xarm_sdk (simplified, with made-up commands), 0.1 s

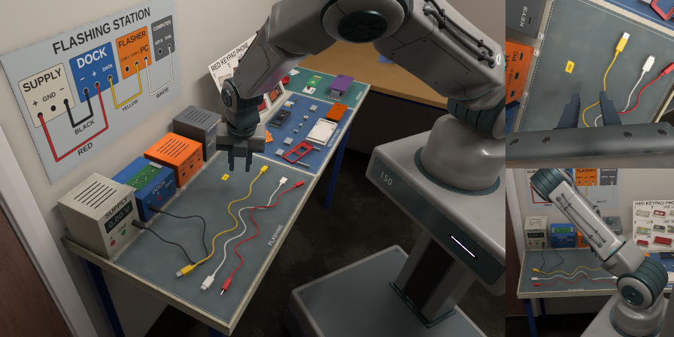R 406 -307 83, -6 -14 -99, -89 46 -1, 28. Base. Camera 718 324 666, -37 -67 -64, -89 45 5
arm.set_servo_cartesian([405.9, -307.5, 82.9, -179.7, -8.6, -117.4])
arm.set_gripper_position(218)
base.move(0.0, 0.0, 0.0)

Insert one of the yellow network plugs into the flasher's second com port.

arm.set_servo_cartesian([377.4, -320.1, 78.3, -179.8, -8.3, -127.4])
